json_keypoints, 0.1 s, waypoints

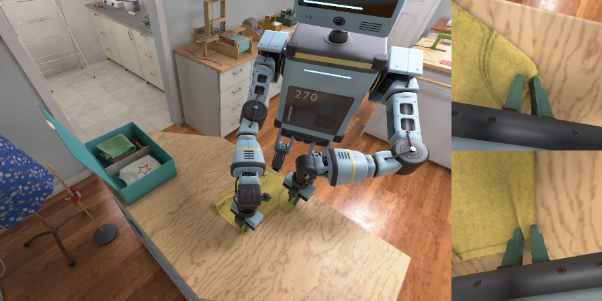R 616 -129 14, 0 0 -100, 37 93 -1, 13. L 428 20 15, 0 0 -100, 39 92 0, 14. Base. Camera 1019 -39 818, -66 -28 -70, -39 92 0
{"right": {"points": [616.3, -128.0, 134.2, 609.9, -143.8, 14.3, 622.1, -113.4, 14.1]}, "left": {"points": [427.5, 20.0, 134.5, 434.1, 35.7, 14.6, 421.1, 4.8, 14.5]}, "base": [0.0, 0.0, 0.000]}

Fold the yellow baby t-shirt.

{"right": {"points": [616.8, -128.4, 131.5, 610.6, -141.5, 11.6, 620.8, -116.3, 11.4]}, "left": {"points": [428.4, 19.4, 132.5, 432.6, 32.4, 12.6, 422.9, 8.9, 12.4]}}
